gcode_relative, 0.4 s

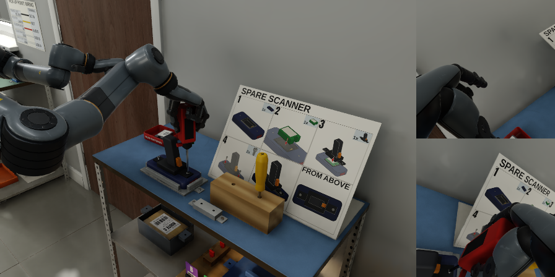R 638 -134 196, 0 0 -100, 100 -1 0, 36, tips 16 18 123, 26 70 125, 6 70 123, -14 43 56. L 544 147 235, 50 -9 -86, -86 -20 -48, 71, tips 17 13 122, 29 -105 124, 6 -43 75, -13 -40 67. Base. Camera 347 -958 610, 35 82 -46, 92 -39 0

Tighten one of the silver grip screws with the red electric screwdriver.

T1 G91 G1 X0.6 Y0.3 Z-0.8 A-0.1 B0.1 C-0.3 S20.5
T2 G91 G1 X0.0 Y0.0 Z0.0 A0.0 B0.0 C0.0 S70.8
